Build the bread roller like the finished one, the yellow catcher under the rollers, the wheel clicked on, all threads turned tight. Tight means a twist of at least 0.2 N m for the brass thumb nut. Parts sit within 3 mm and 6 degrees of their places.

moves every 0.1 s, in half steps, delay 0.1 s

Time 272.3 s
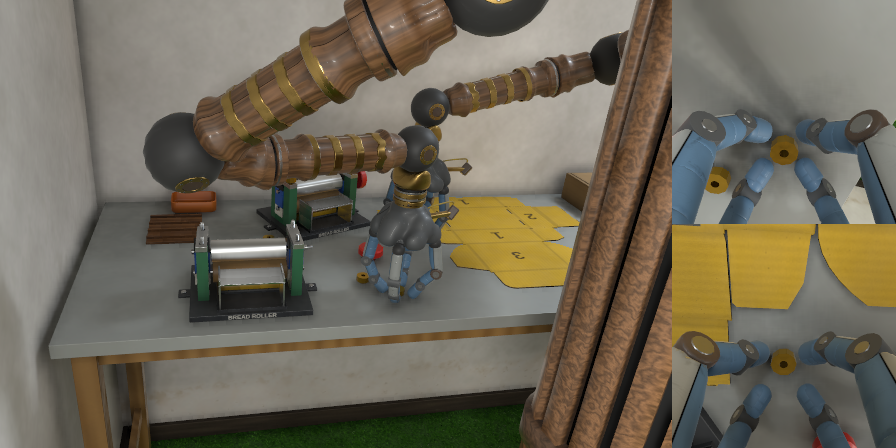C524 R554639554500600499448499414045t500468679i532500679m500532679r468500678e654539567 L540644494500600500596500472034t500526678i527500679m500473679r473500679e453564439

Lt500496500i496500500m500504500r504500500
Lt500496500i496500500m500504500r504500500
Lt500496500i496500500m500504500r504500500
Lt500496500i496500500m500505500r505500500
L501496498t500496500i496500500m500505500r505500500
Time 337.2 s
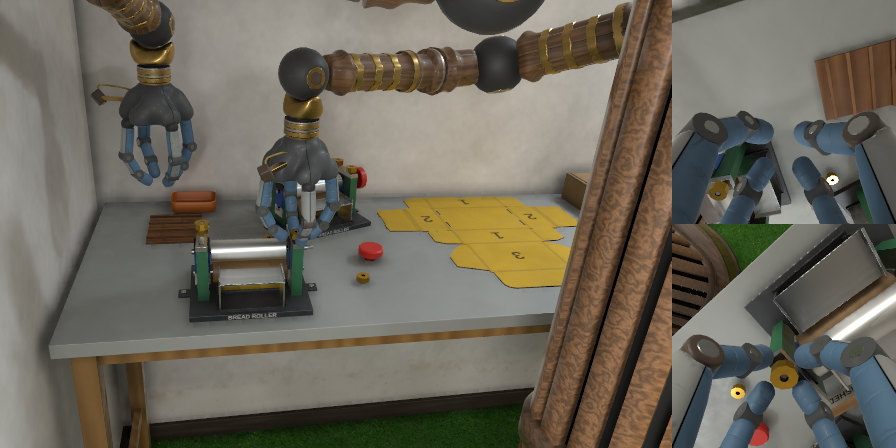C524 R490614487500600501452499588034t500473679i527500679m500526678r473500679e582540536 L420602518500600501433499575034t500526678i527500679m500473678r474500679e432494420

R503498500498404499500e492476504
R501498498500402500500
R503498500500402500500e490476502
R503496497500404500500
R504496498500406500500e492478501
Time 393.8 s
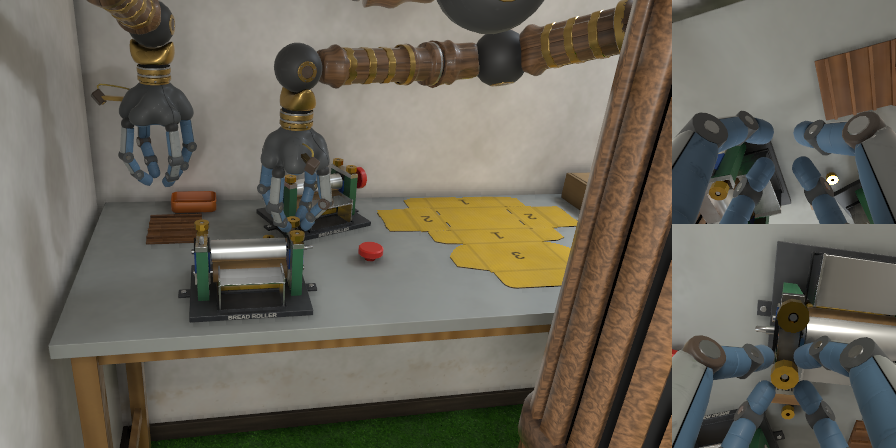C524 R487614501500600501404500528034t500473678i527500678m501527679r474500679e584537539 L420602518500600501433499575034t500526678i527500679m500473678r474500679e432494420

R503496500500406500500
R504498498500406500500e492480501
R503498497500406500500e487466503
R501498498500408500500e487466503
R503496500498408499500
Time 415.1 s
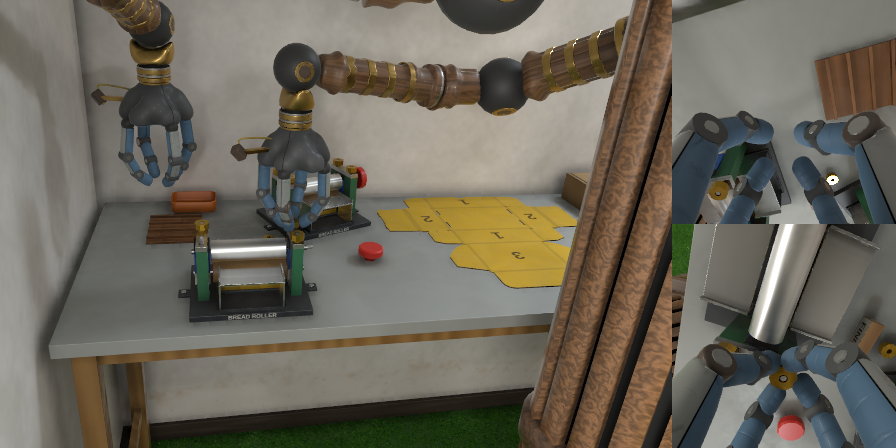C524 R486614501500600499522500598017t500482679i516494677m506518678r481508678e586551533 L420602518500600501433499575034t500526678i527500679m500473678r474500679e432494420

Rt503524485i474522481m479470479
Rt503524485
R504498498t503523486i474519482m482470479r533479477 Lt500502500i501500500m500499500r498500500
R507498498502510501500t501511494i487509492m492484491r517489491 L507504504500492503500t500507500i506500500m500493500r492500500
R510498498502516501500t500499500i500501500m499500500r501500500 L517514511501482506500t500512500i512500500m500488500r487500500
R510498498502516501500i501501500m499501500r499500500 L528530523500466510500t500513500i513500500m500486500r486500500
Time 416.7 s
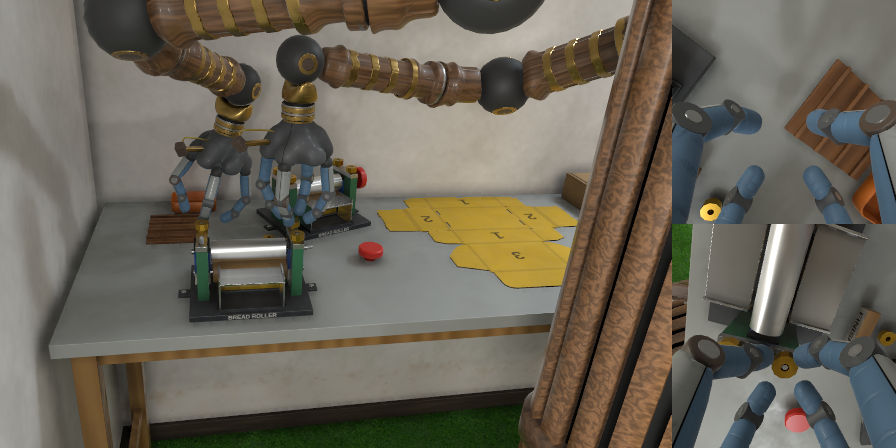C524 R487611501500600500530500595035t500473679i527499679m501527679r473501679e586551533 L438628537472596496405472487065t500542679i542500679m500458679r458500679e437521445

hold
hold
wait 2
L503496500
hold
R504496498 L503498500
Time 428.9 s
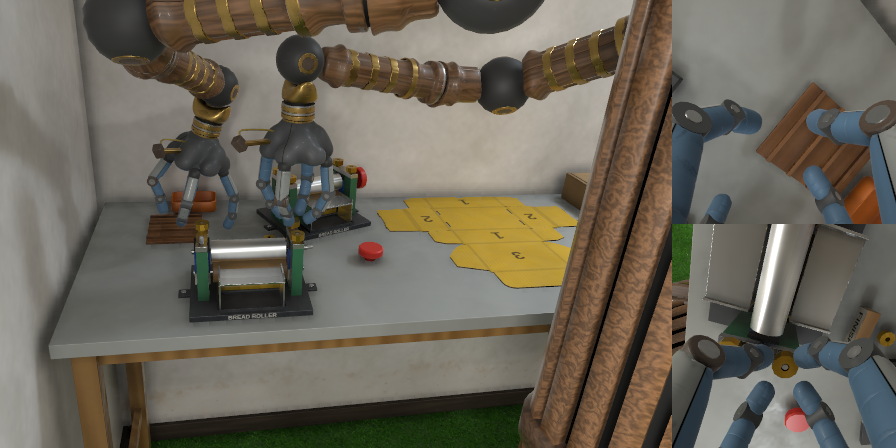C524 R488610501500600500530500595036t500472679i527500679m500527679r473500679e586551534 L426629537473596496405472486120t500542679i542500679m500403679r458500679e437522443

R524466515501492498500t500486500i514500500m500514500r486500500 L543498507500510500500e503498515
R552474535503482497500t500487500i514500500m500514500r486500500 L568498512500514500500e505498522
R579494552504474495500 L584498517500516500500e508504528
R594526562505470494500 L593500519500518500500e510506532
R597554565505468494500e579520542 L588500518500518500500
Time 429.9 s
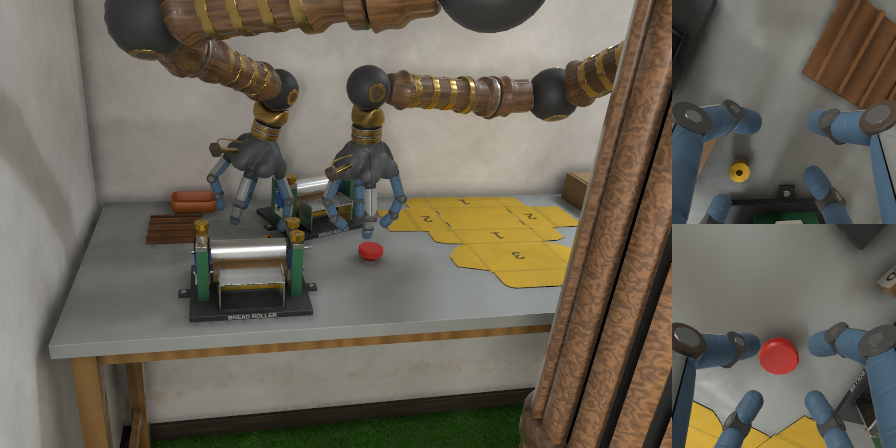C524 R526628528506599509484493598068t500457679i544500679m500544679r456500679e621558551 L455630544472596502404472506120t500542679i542500679m500403679r458500679e439522453

R527542514503492497500e518512500
R511520506
hold
L504498498
hold
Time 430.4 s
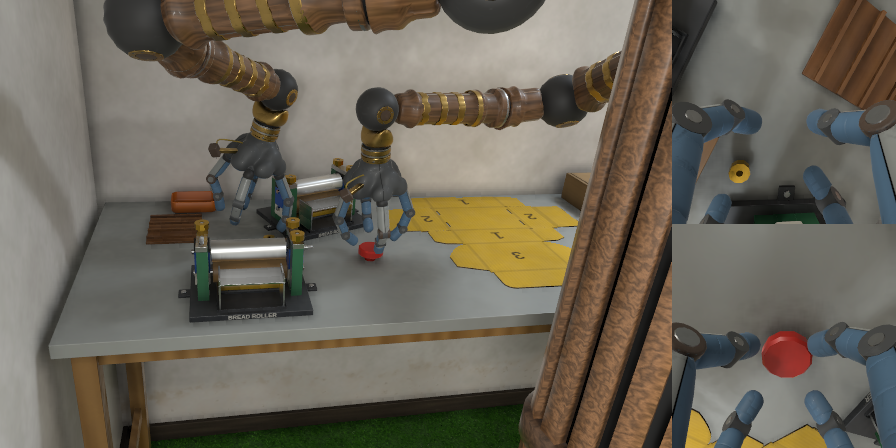C524 R529634530507599510480492598068t500457679i544500679m500544679r456500679e624560551 L455630544472596502404472505120t500542679i542500679m500403679r458500679e439522453

hold
hold
L505510497
L508524494
L507530495
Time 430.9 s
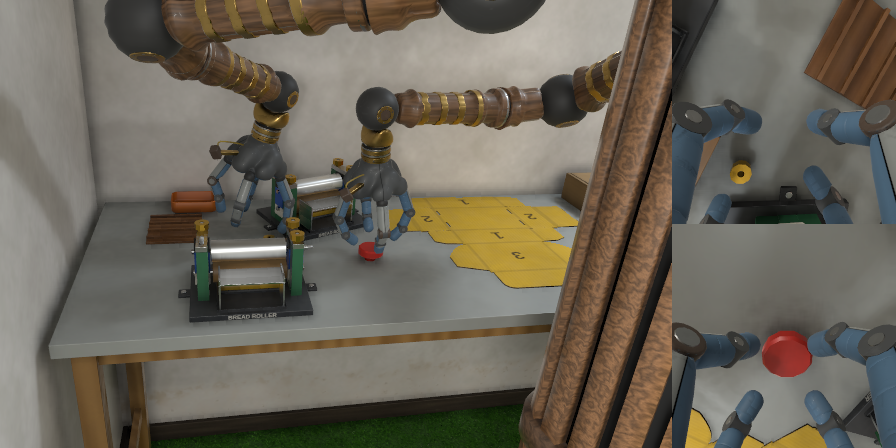C524 R529634530507599510480492598068t500457679i544500679m500544679r456500679e624560551 L456633543472596502404472506120t500542679i542500679m500403679r458500679e440524453

L501526498
L492516501
L483508502
L477502502
L477498502
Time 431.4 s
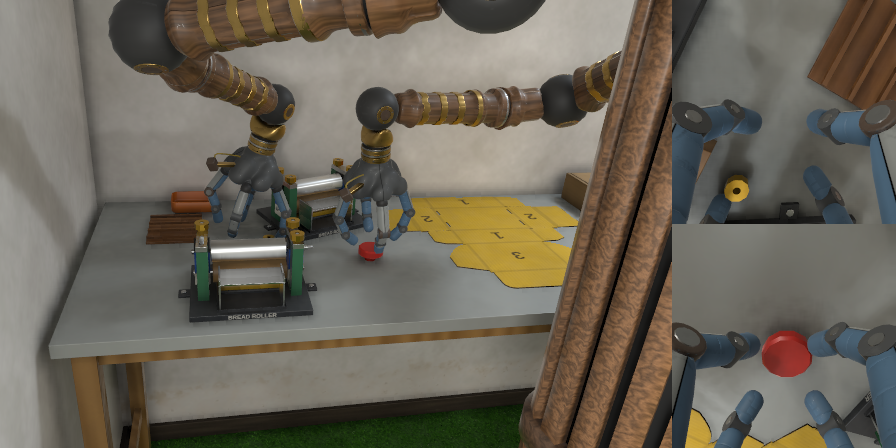C524 R529634530507599510480492598068t500457679i544500679m500544679r456500679e624560551 L452637544472596502404472506120t500542679i542500679m500403679r458500679e440526453

L477496502
L476496504
L476498504
L477498502
L477496502
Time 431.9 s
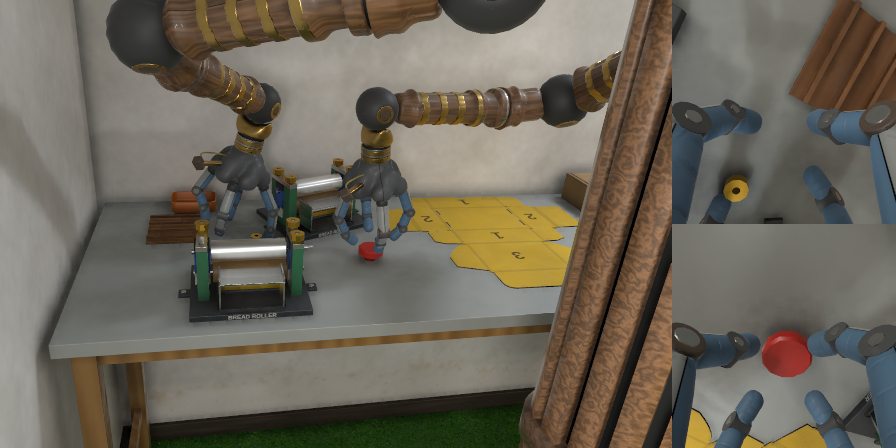C524 R529634530507599510480492598068t500457679i544500679m500544679r456500679e624560551 L445637545472596502404472505120t500542679i542500679m500403679r458500679e440526452

L479494503
L485482503
L494470501
L504462498
L507462498e496478502
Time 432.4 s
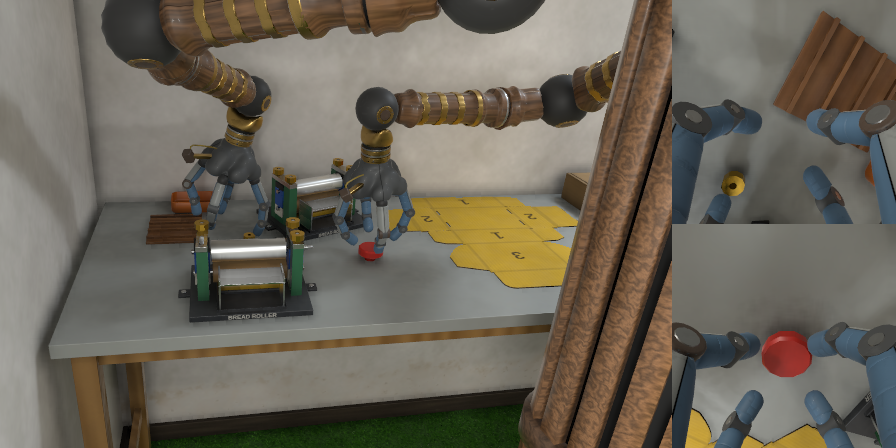C524 R529634530507599510480492598068t500457679i544500679m500544679r456500679e624560551 L442632545472596502404472506120t500542679i542500679m500403679r458500679e439523450

L504474498e497482503
hold
hold
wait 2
Lm500511502
hold
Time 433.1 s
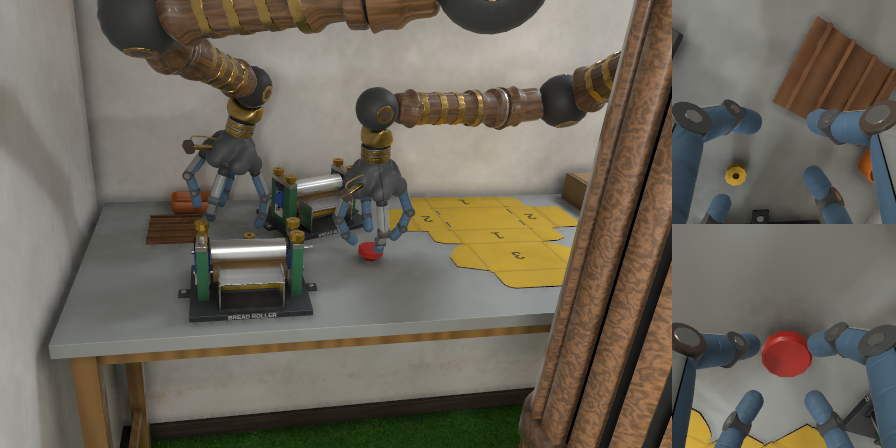C524 R529634530507599510480492598068t500457679i544500679m500544679r456500679e624560551 L442629545472596502404472506120t500542679i542500679m500403679r458500679e438520450

Lm500511501
Lm500511501
Lm500511501
Lm500511500
Lm500511500
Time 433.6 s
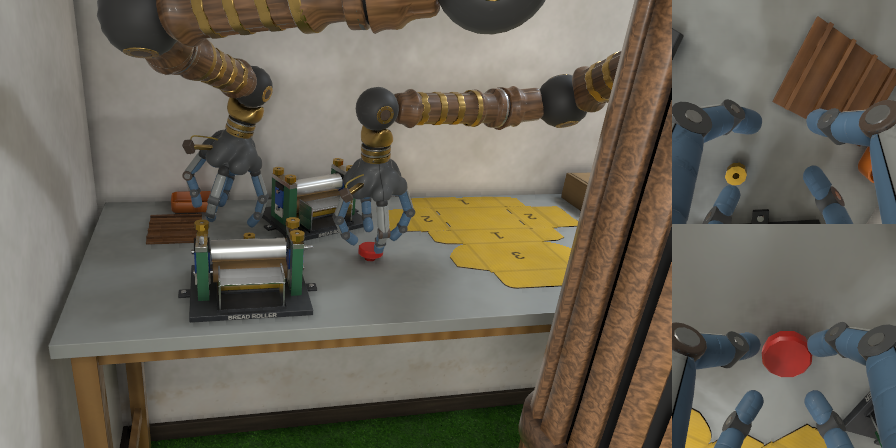C524 R529634530507599510480492598068t500457679i544500679m500544679r456500679e624560551 L442629545472596502404472506102t500542679i542500679m500421681r458500679e438520450

Lm500511500
Lm500511499
Lm500511499
Lm500511499
Lm500509499
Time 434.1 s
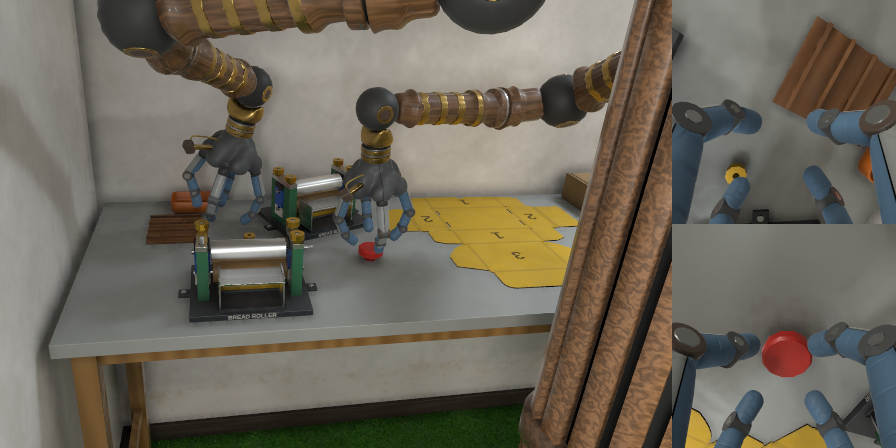C524 R529634530507599510480492598068t500457679i544500679m500544679r456500679e624560551 L442629545472596502404472505085t500542679i542500679m500438680r458500679e438520450

L504498498t500496499i498500500m500504498r502500500
L510494498503490497500t500491499i492500500m500507499r508500500
L517488498506478492500t500488499i489500500m500511499r512500500
L527482499510460488500t500496500i490500500m500512500
L537478496511446483500t500496500i495500500m500512500r505500500
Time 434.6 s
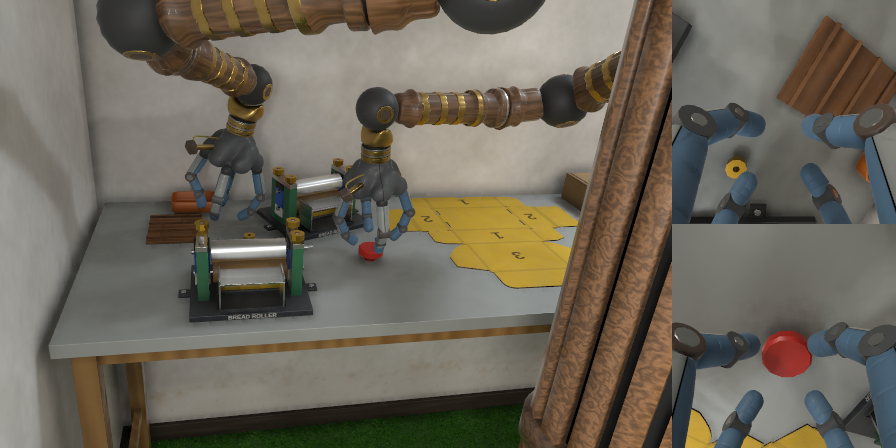C524 R529634530507599510480492598068t500457679i544500679m500544679r456500679e624560551 L444628545476597502403476493062t500532678i534500679m500451679r466500679e438523448

L542476496511436480500i497500500m500511500r502500500e503526490
L545478496508430478500i499500500m500512500e505528491
L545490498506426477500t500501500i499500499m500501499r502500499e509542495
L544510497504430480500t500495498i492500497m500505497r508500497e512550495
L533544498501450486500t500499500i500499500m500502500r500501500e517554501
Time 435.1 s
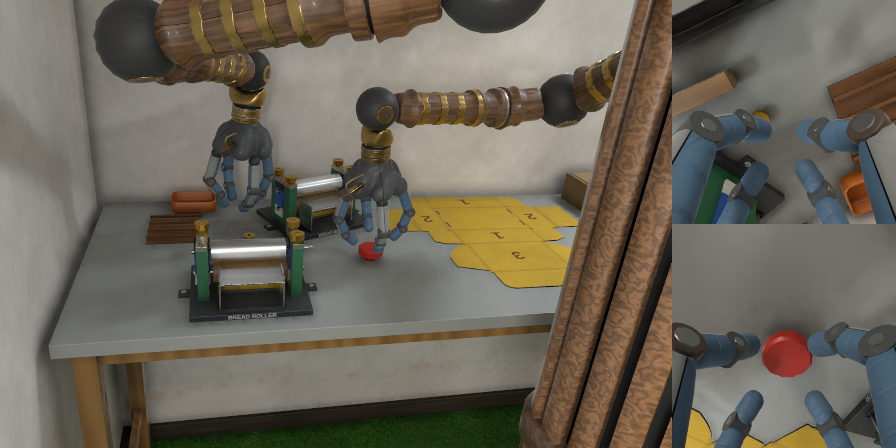C524 R529634530507599510480492598068t500457679i544500679m500544679r456500679e624560551 L456624545494600501425496434047t500531678i529500678m500464678r471500678e439532444

L520572498499472492500t500500501i502500501e521554507
L511566499501488496500
L506544499i502500501m500504501
L501518498
hold
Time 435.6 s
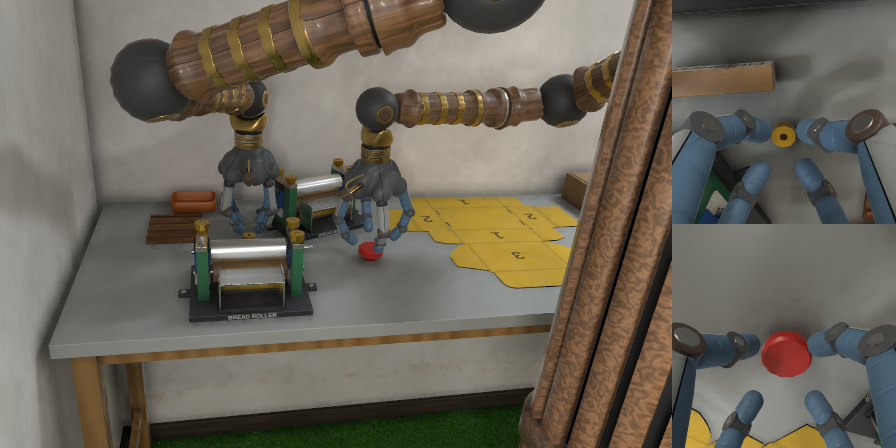C524 R529634530507599510480492598068t500457679i544500679m500544679r456500679e624560551 L460639545501600500440501420042t500530679i530500679m500468679r470500679e443542444

hold
hold
L501504498499500502500
L501510498
L503514500
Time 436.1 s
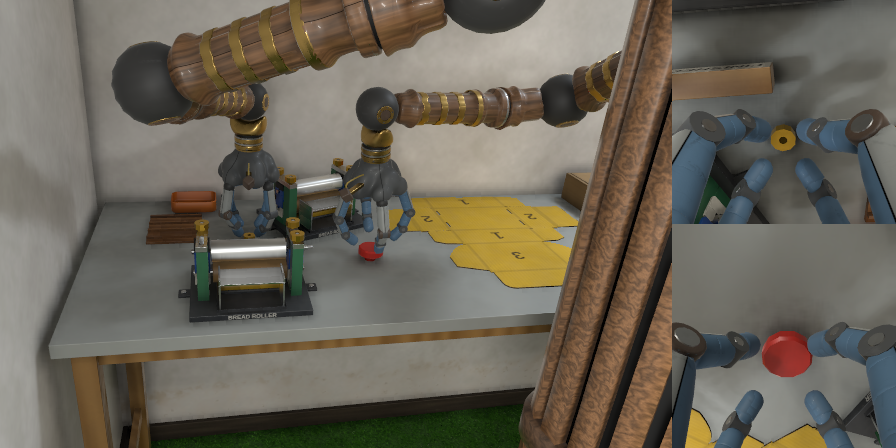C524 R529634530507599510480492598068t500457679i544500679m500544679r456500679e624560551 L460640544500600500439500421040t500530679i530500679m500470679r470500679e443542445

L501516498
L503516497
L504514498
L504508498
hold
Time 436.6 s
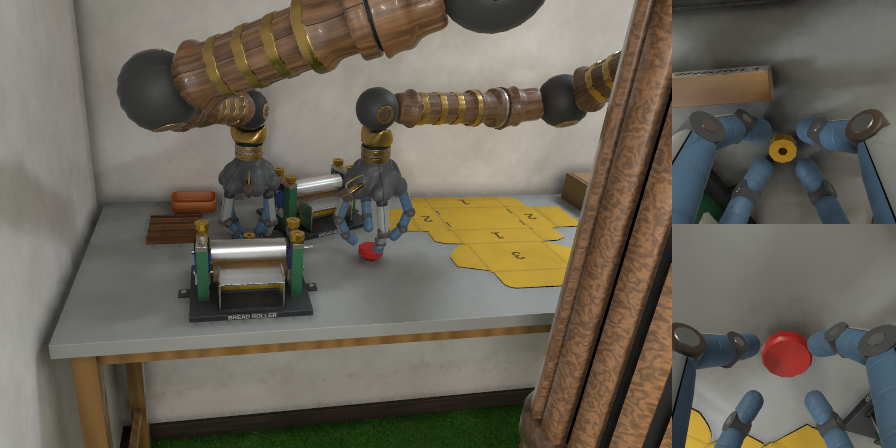C524 R529634530507599510480492598068t500457679i544500679m500544679r456500679e624560551 L460644544500600500439500421040t500530679i530500679m500470679r470500679e444545445

L501498498
hold
Lt500497500i497500500m500503500r502500500
Lt500495500i495500500m500505500r504500500
Lt500495500i495500500m500506500r505500500
Lt500495500i495500500m500506500r505500500
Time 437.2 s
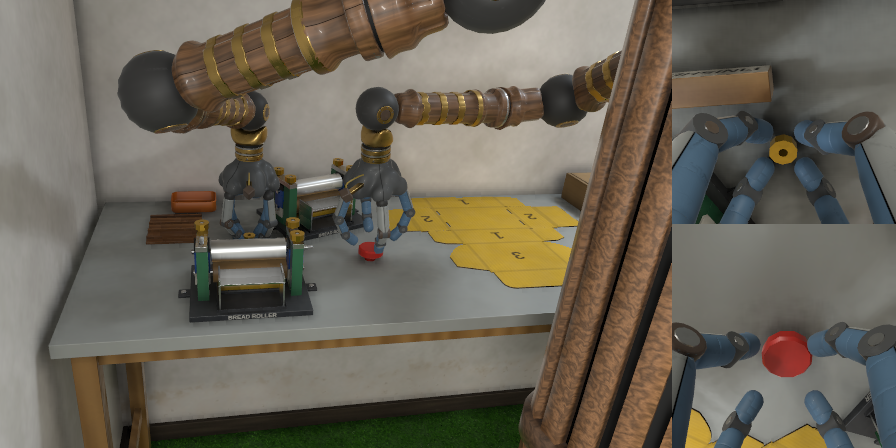C524 R529634530507599510480492598068t500457679i544500679m500544679r456500679e624560551 L460644544500600500439500421032t500525679i526500679m500474679r473500679e444545445

Lt500495500i495500500m500506500r505500500
Lt500495500i495500500m500506500r505500500
Lt500495500i494500500m500506500r505500500
Lt500500499i499500499m500501499r505500500
L501498498t500495498i494500497m500507497r504500498
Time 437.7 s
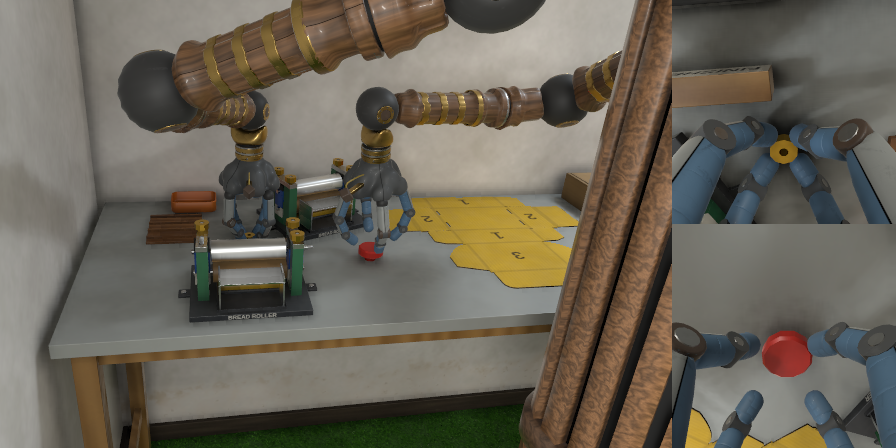C524 R529634530507599510480492598068t500457679i544500679m500544679r456500679e624560551 L460644544500600500439500421023t500521680i522500680m500479680r479500680e444544445

L501482493499496502500t500489494i485500491m500516491r513500492
L500460487500490500500t500483491i476500487m501525486r521500487e489480494
L497434472500476500500t500482489i474501484m501527483r524499485
L494418451500462500500t500482490i476501486m502526484
L491420433500446500500
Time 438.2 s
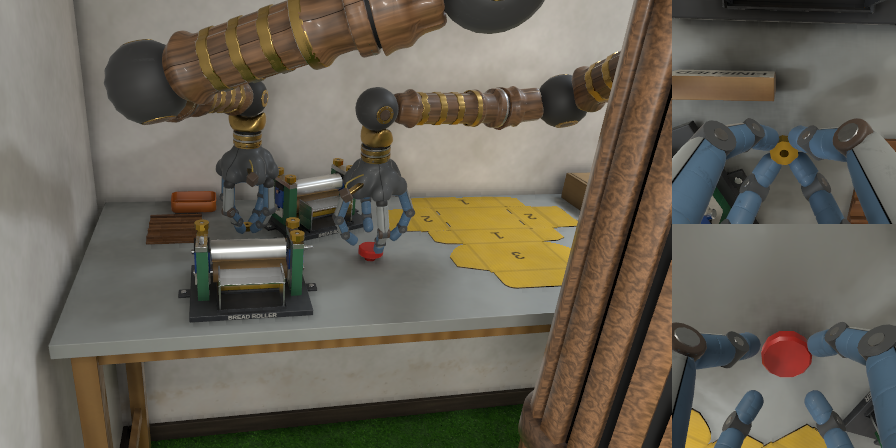C524 R529634530507599510480492598068t500457679i544500679m500544679r456500679e624560551 L458629536499600500459500409019t500519679i519499678m498481679r480501678e440540437

L488428420498434499500i476502486r523498486e486490423
L486432416498430499500m503526484e489490419
L486434416498430499500e493492417
L488436415498430499500e498496418
L488436415498430499500e502496419
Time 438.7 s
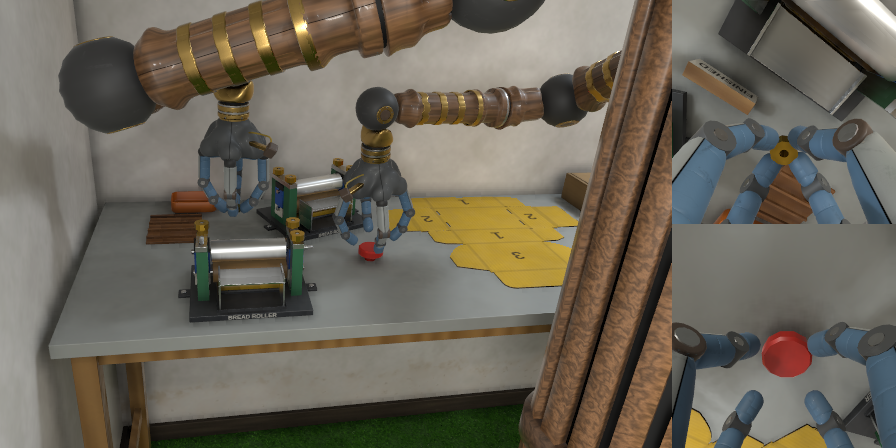C524 R529634530507599510480492598068t500457679i544500679m500544679r456500679e624560551 L455613516500600501517501401019t500519679i519499678m498481679r480501678e438537413

L486440413498428499500i477503486m504526484r523497486
L484448412498428499500
L486464410498426499500
L486478410497426500500e525516419
L488496415497430500500e530520423
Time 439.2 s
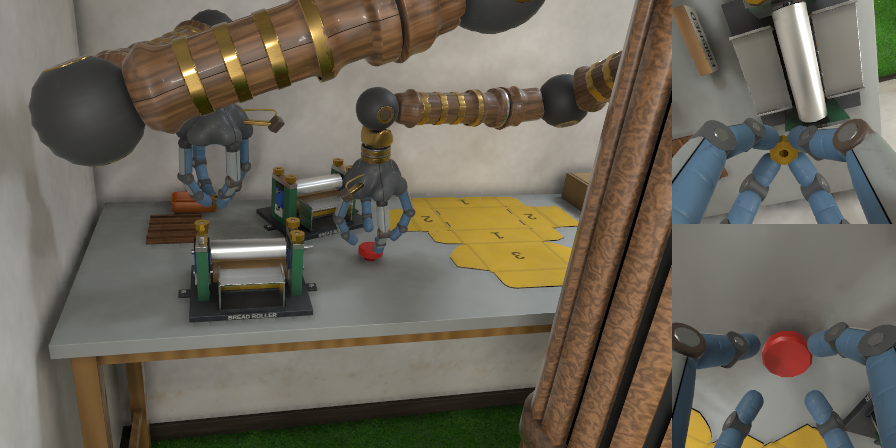C524 R529634530507599510480492598068t500457679i544500679m500544679r456500679e624560551 L450602490499600500580501440019t500519679i520499678m499481679r481501678e443540388

L489508426498438499500e526506431
L492512444500454500500e512478448
L496508463499470502500e505480468
L498504483498486499500e503496490
L501500496498496499500
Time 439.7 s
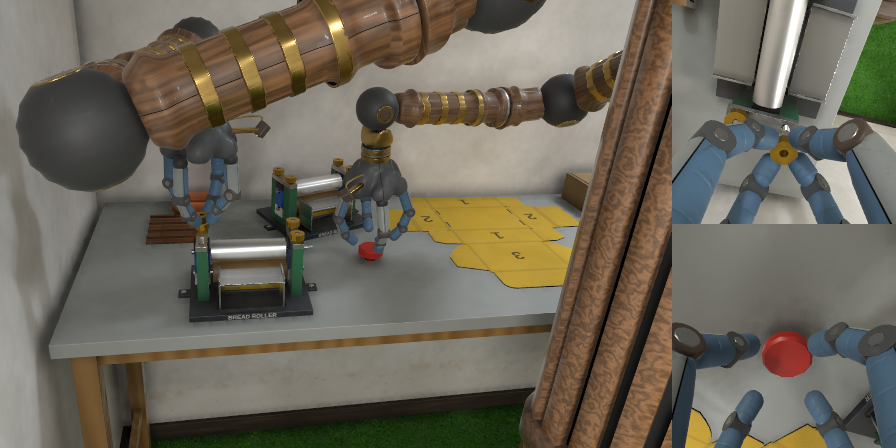C524 R529634530507599510481492598068t500457679i544500679m500544679r456500679e625560551 L448604479500600500595500468019t500519679i520499678m499481679r481501678e448538375

hold
hold
hold
Li477504486m504526484r523497486
L503504497
L503516497502500501500
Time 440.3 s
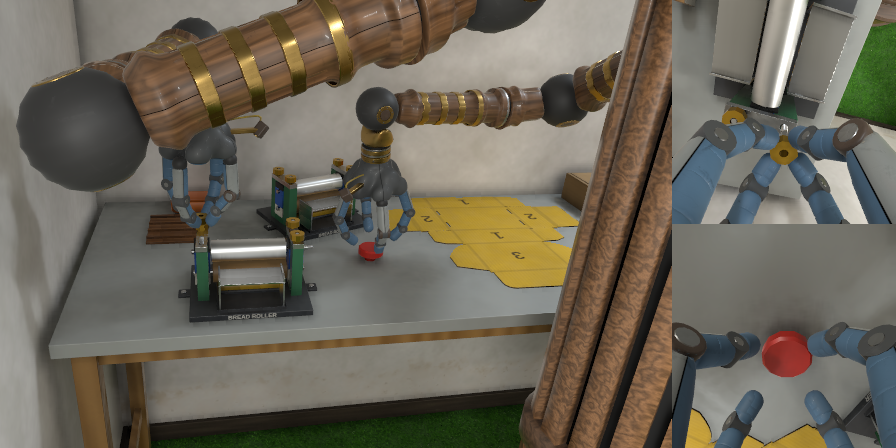C524 R529634530507599510480492598068t500457679i544500679m500544679r456500679e624560551 L448605479500600499595500468019t500519679i520500678m500481679r481500678e448539375

L504520498
L504518498
L504514498
L503508500
L503504500
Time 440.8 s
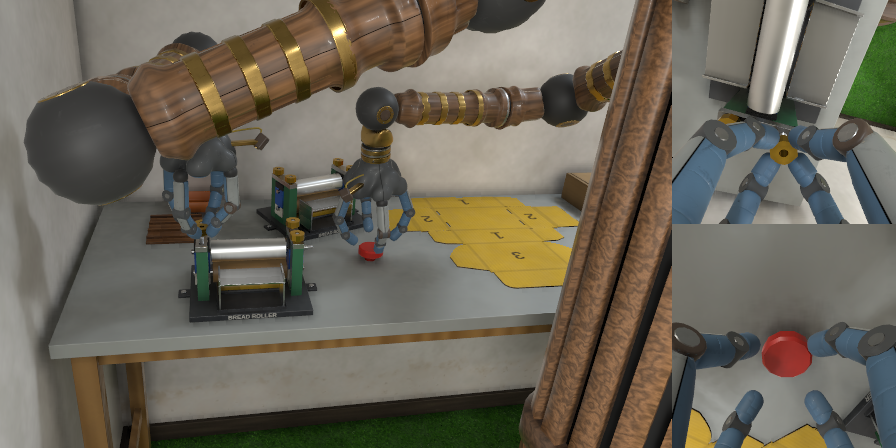C524 R529634530507599510480492598068t500457679i544500679m500544679r456500679e624560551 L448610479500600500595500468019t500519679i520500678m500481679r481500678e449541374

L503504500
L504506498
L504512498
L503512500
L503506500
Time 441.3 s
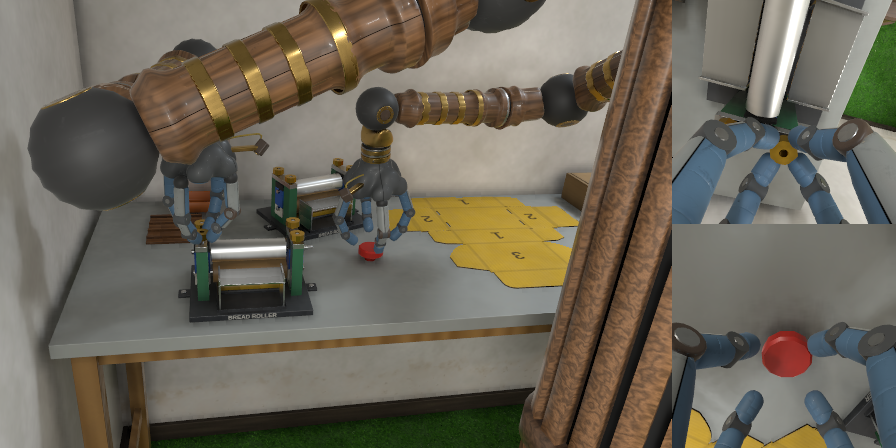C524 R529634530507599510480492598068t500457679i544500679m500544679r456500679e624560551 L448613479500600500595500469019t500519679i520500678m500480679r481500678e450543374

hold
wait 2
L504500498500502500500
L504500498500506500500
L504500498500516500500
L504500498500550500500
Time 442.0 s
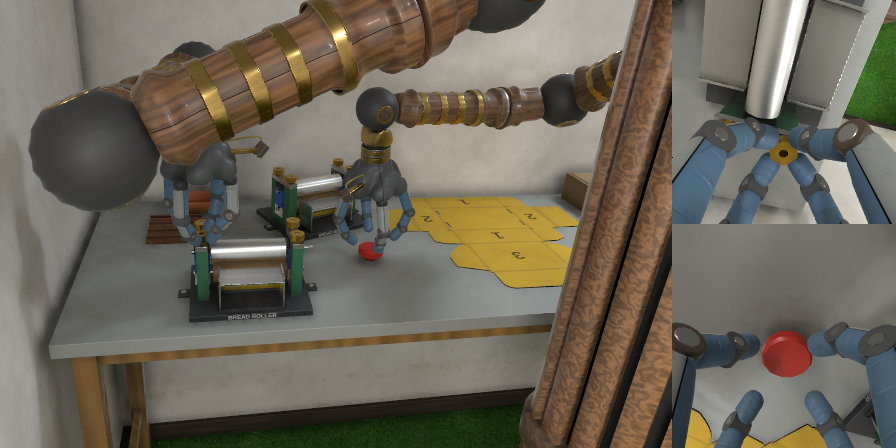C524 R529634530507599510480492598068t500457679i544500679m500544679r456500679e624560551 L448613479500600500594500465019t500519679i520500678m500480679r481500678e450542374

L504500498500584500500e479454503
L504500498500598500500i477502487r523498486
L504500498500600500500
L504500498500600500500e481452510
L504500498500602500500
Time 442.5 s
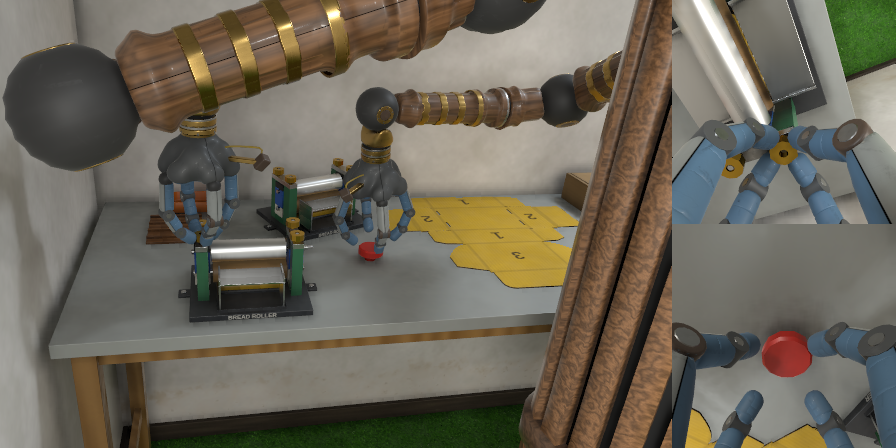C524 R529634530507599510480492598068t500457679i544500679m500544679r456500679e624560551 L448613479499600500540501409019t500519679i520500678m500480679r481500678e445529375

L504500498500602500500
L504500498500600500500
L504500498500600500500e485454519
L504500498500598500500
L504500498499596502500
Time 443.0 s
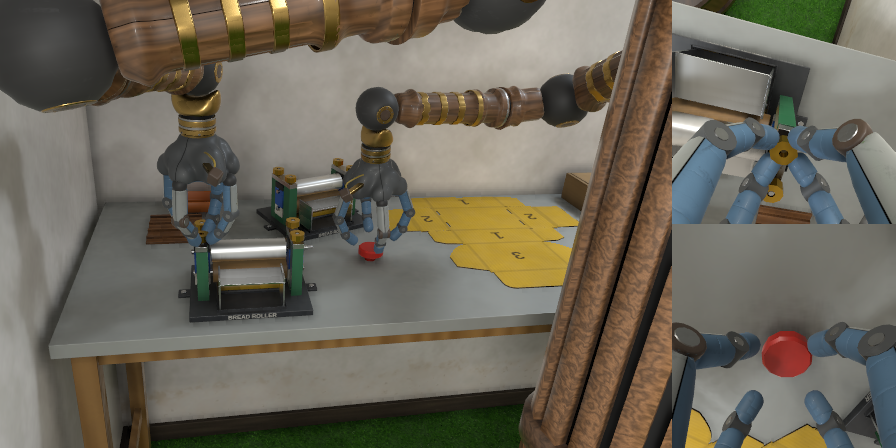C524 R529634530507599510480492598068t500457679i544500679m500544679r456500679e624560551 L448613479500600501449500414019t500519679i520500678m499480679r481500678e441517377

L504500498499596502500
L504500498500596500500
L504500498500596500500e490464518
L504500498500596500500
L504500498500596500500
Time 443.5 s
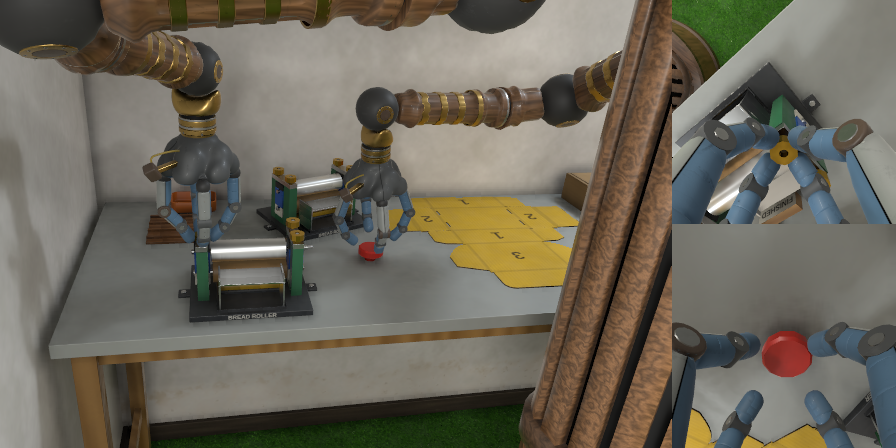C524 R529634530507599510480492598068t500457679i544500679m500544679r456500679e624560551 L448613479500600500401500487019t500519679i520500679m499481679r481500678e438507381

L504500498500596500500
L504500498500596500500e493470518
L504500498500596500500
L504500498500596500500
L503500497500596500500e495472522
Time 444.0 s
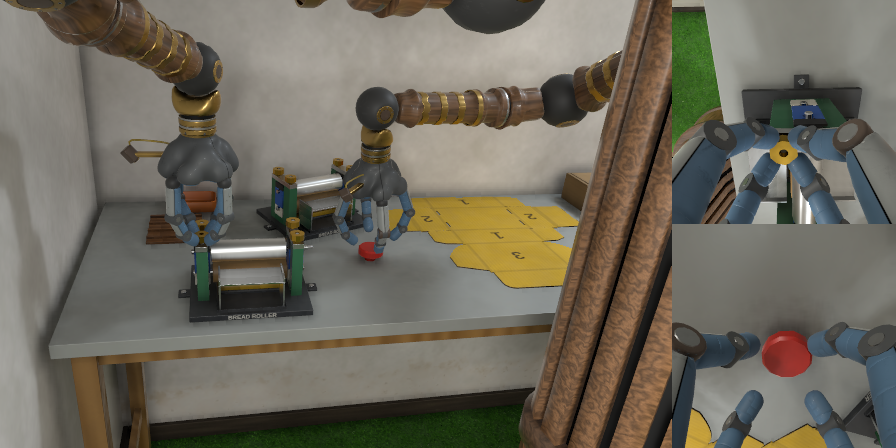C524 R529634530507599510480492598068t500457679i544500679m500544679r456500679e624560551 L448613479500600500429500571019t500519679i520500679m500481679r481500678e437498385

L503500497500596500500
L504500498500596500500
L504500498500582500500
L503500497502546501500
hold
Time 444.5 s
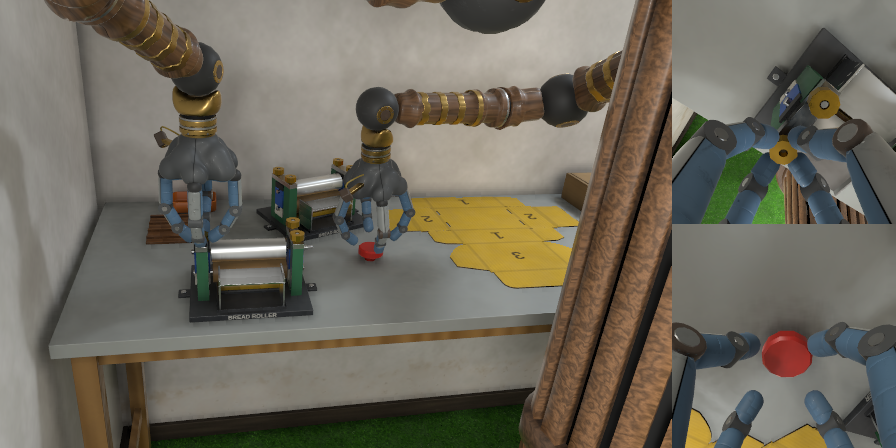C524 R529634530507599510480492598068t500457679i544500679m500544679r456500679e624560551 L448613479500600500504500600019t500519679i520500679m500481679r481500678e436492388

L501500498500502500500
hold
hold
Lt500488494i484502492m503518491r515499492
L504500498500498500500t500497498i496500498m501504498r504500498
L504500498500492500500t500501500i501500500m500499500r499500500
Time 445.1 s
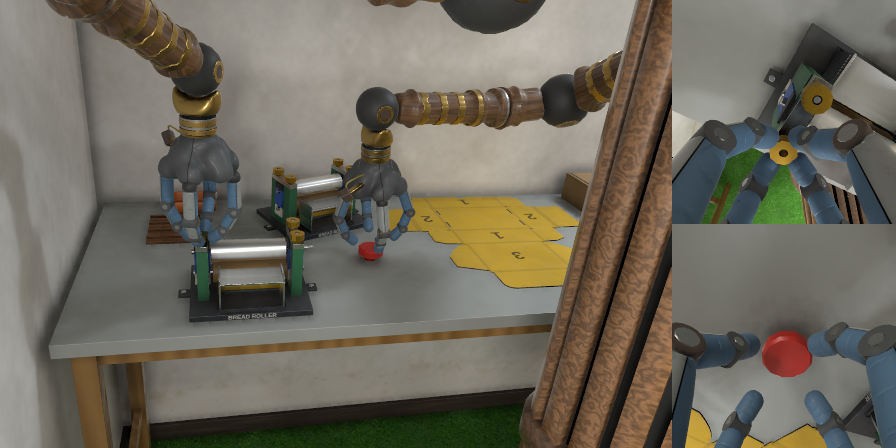C524 R529634530507599510480492598068t500457679i544500679m500544679r456500679e624560551 L448613479500600500507500600020t500520679i521500679m500480679r481501678e436492388

L501500498500482500500t500501500i501500500m500499500r499500500e499504502
L501500498500450500500t500502500i501500500m500499500r498500500
L501500498500418500500t500502499i502500499m500498499r498500499
L501500498500404500500t500505499i505500499m500494499r494500499e500528490
L504500498500402500500t500505499i505500499r493500500
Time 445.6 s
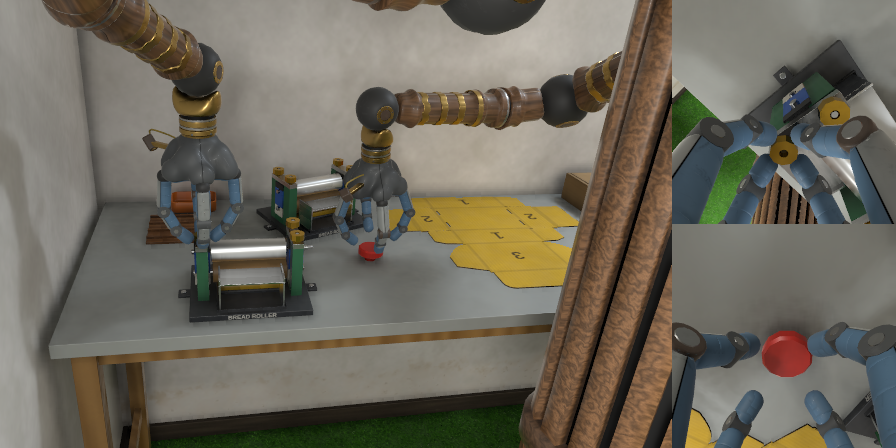C524 R529634530507599510481492598068t500457679i544500679m500544679r456500679e624560551 L448613479500600500454500589028t500524678i524500678m500476679r477500678e437496386

L504498498500402500500t500503500i503500500m500496500r496500501
L503498500500402500500m500499500r499500501
L500496500502402501500e505534488
L503498500500402500500
L504498498500402500500e504530493
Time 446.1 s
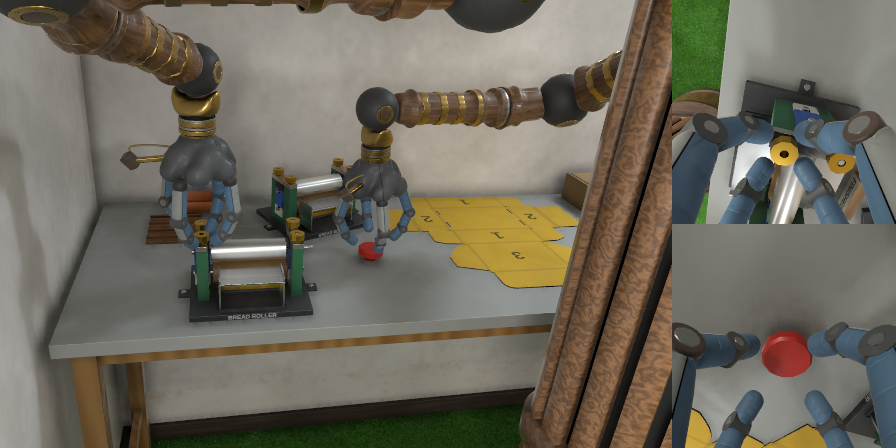C524 R529634530507599510480492598068t500457679i544500679m500544679r456500679e625560551 L448613479500600500401500515035t500527678i527500678m500473679r473500678e438505381

L503498500500402500500
L501498498500402500500
L503500500500402500500
L504500498500404500500
L504498498500404500500e508538494
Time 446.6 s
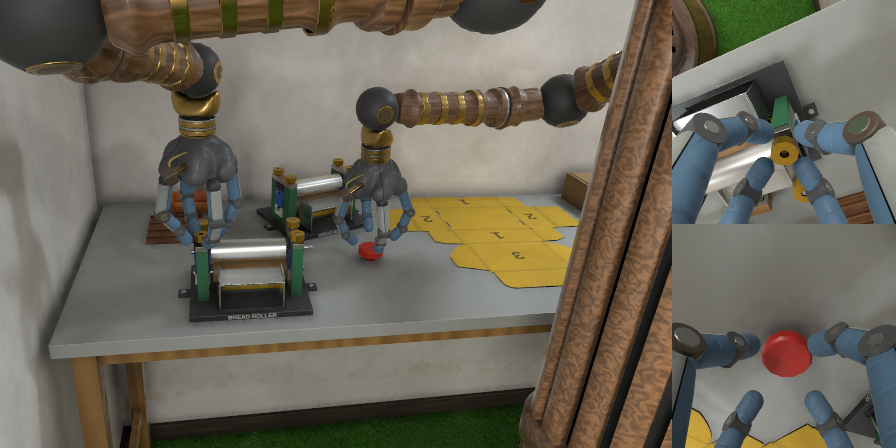C524 R529634530507599510480492598068t500457679i544500679m500544679r456500679e624560551 L448613479500600501436501423035t500527678i527500678m500473679r473500678e440516378

L501498498500402500500
L503498500500402500500
L503498500500402500500e510540498
L503498500500404500500
L501498498500404500500
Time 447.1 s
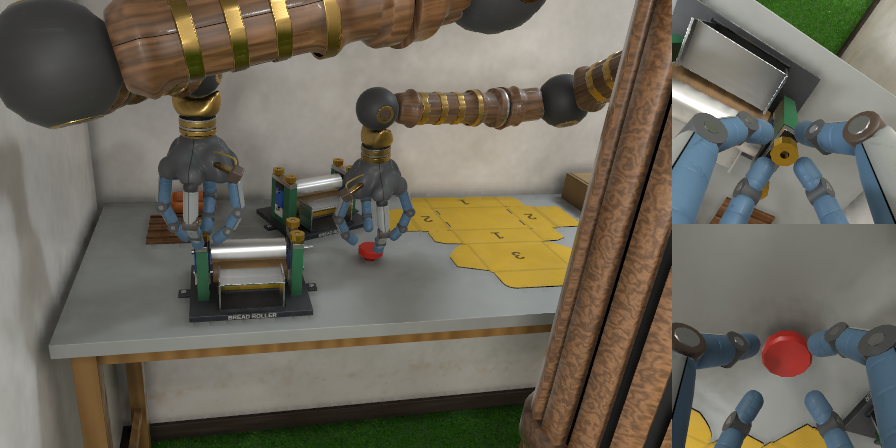C524 R529634530507599510480492598068t500457679i544500679m500544679r456500679e624560551 L448613479500600501514501401035t500527678i527500678m500473679r473500678e444527375

L503498497500402500500
L504500498500402500500e516546500
L503500500500402500500
L503498500500400500500
L503498500500398500500e519552505
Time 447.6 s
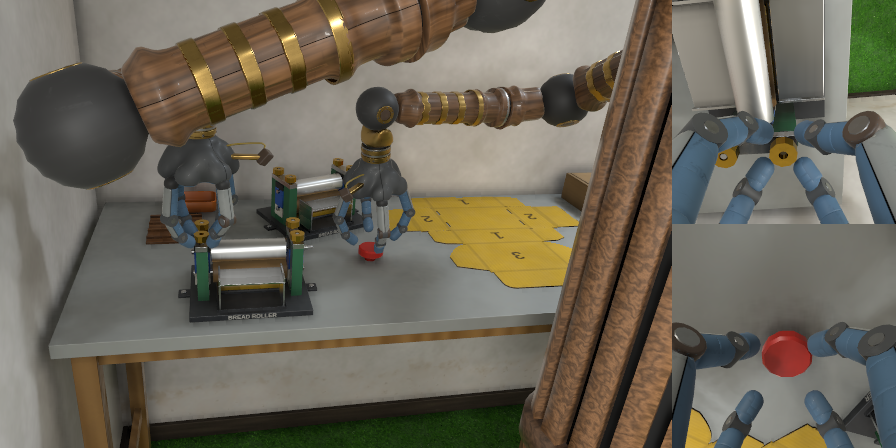C524 R529634530507599510480492598068t500457679i544500679m500544679r456500679e624560551 L448613479500600500589500454035t500527678i527500678m500473679r473500678e449541374

L504498498500398500500
L501498498500398500500
L503498500500398500500e525556510
L503498500499398502500
L503498500499400502500
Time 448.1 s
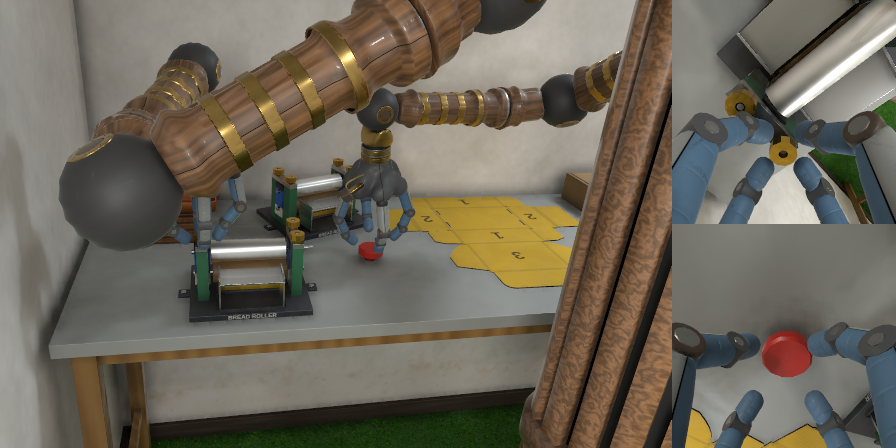C524 R529634530507599510480492598068t500457679i544500679m500544679r456500679e624560551 L448613479500600500588500548035t500527678i527500678m500473679r473500678e456556375

L503500500500398500500e533558517
L503498500500396500500
L504498498499396502500e538560523
L504500498499422502500
L501498498499466502500
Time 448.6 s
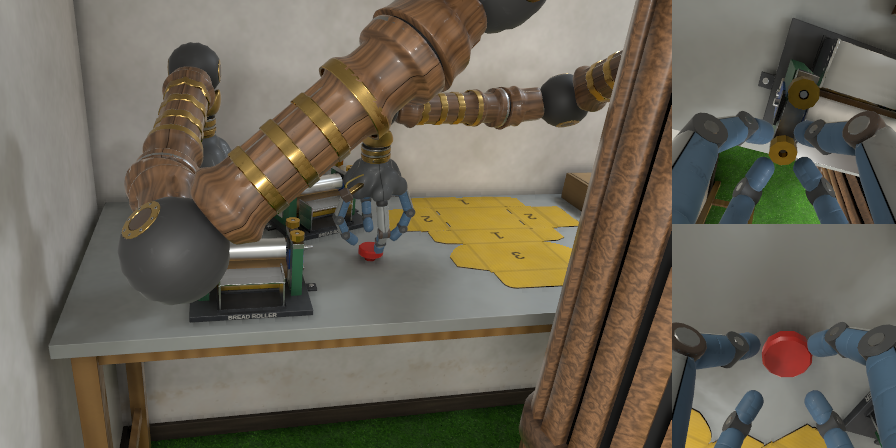C524 R529634530507599510480492598068t500457679i544500679m500544679r456500679e624560551 L448613479500600500516500599035t500527678i527500678m500473679r473500678e466572380

L501498498
L501498498502500501500
hold
hold
Lt500496500i496500500m500505500r504500500
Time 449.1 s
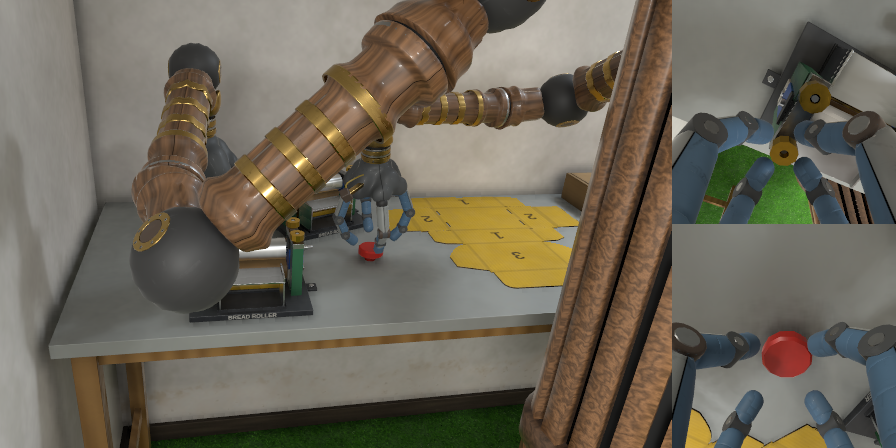C524 R529634530507599510480492598068t500457679i544500679m500544679r456500679e624560551 L448613478500600501512499599034t500527678i527500678m500473679r473500678e467572380

hold
L503498500500504500500t500496500i496500500m500505500r504500500
L503498500500510500500t500496500i495500500m500505500r504500500
L503498500500538500500t500496500m500505500r504500500e477472494
L504498498499576502500t500496500i495500500m500502500r505500500
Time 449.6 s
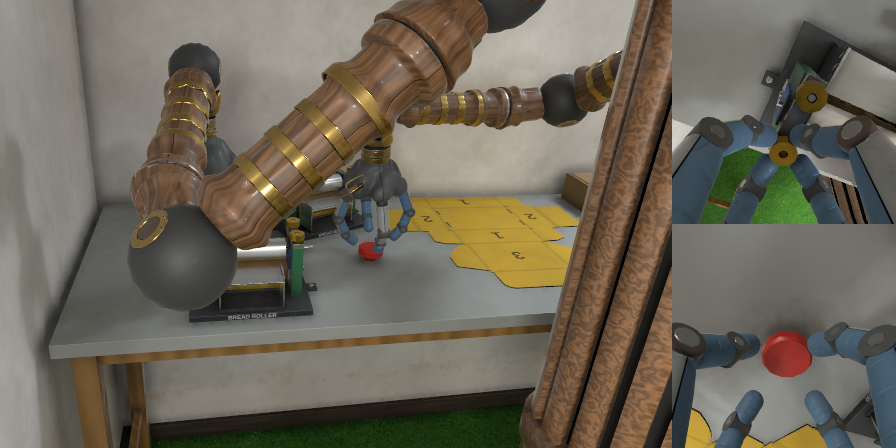C524 R529634530507599510480492598068t500457679i544500679m500544679r456500679e624560551 L448613479500600501526499597023t500521679i522500679m500479680r479500679e465570379

L503498497499598502500t500501500i500500499m500500499r505500500e459438484
L501498498500604500500t500496498i493500496m500508496r506500497
L503498500501604498500t500489494i483500491m500518491r514499491e463438488
L503498500501602498500t500483490i475500486m501525485r523499485
L503498500500602500500i476501486m501525485e467440493
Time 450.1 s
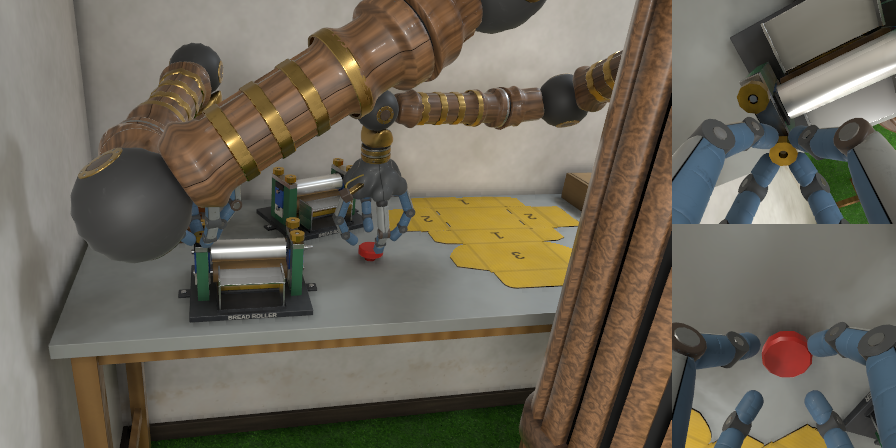C524 R529634530507599510480492598068t500457679i544500679m500544679r456500679e624560551 L448614479500600500594500534020t500519678i520500678m499480679r481500678e455553375

L503496500500602500500
L504496498500602500500
L504496498500600500500i477500486r523500486e476446501
L504496498500598500500
L503496500500598500500
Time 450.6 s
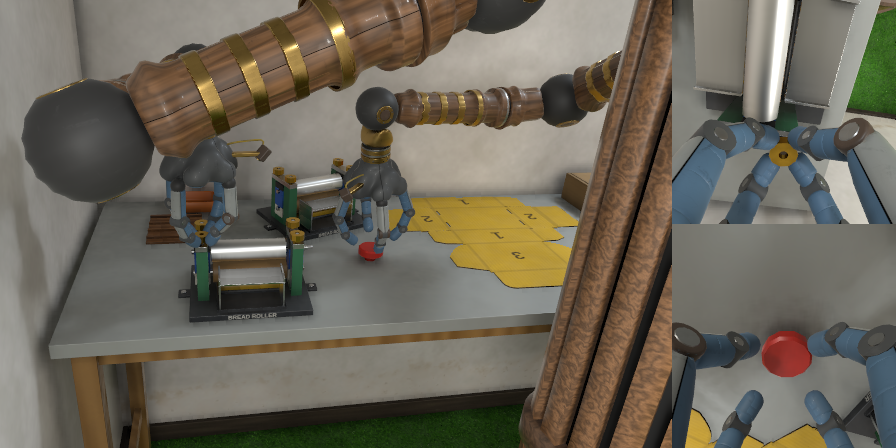C524 R529634530507599510480492598068t500457679i544500679m500544679r456500679e624560551 L448614479499600500582501442019t500519678i520500678m499480678r481500678e448538374

L503496500500598500500e478450508
L504496498500598500500
L504496498500598500500
L503496500498598499500
L504496498500598500500e484454513
